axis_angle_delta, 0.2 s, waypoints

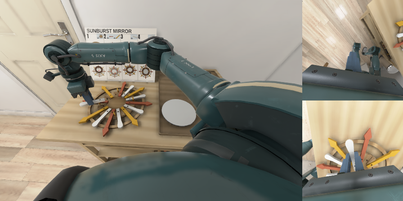R 509 -23 863, 0 0 -100, 95 -30 0, 13. L 328 247 975, -2 -1 -100, -3 -100 1, 0. Base. Head -37 46. Camera 94 -49 1188, 56 -42 -72, -61 -80 0

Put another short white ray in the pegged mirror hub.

right position: -0.1 -0.1 -1.0; gripper: 0.0
left gripper: 0.0
base: 0.0 0.0 0.0
